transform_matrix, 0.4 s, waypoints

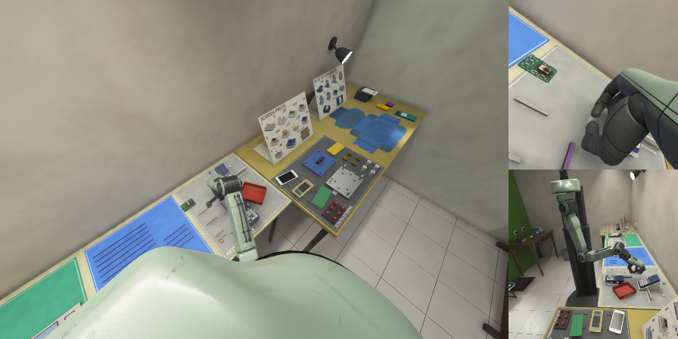R 303 477 41, 1 3 -100, 19 98 4, 3, tips 23 40 128, 24 70 131, 8 54 76, -13 51 67. Base. Head 40 52. Camera 88 49 805, 47 40 -78, 64 -76 0
matrix: -0.981 0.192 0.009 0.303 0.192 0.981 0.035 0.477 -0.003 0.036 -0.999 0.041; gripper: 0.003; thumb: 0.023 0.040 0.128; index: 0.024 0.070 0.131; middle: 0.008 0.054 0.076; ring: -0.013 0.051 0.067
base: 0.000 0.000 0.000
head: 0.701 0.901

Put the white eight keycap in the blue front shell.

matrix: -0.806 0.592 0.019 0.310 0.592 0.806 0.024 0.419 -0.001 0.031 -1.000 0.052; gripper: 0.000; thumb: 0.023 0.045 0.126; index: 0.025 0.066 0.129; middle: 0.008 0.055 0.076; ring: -0.013 0.050 0.068
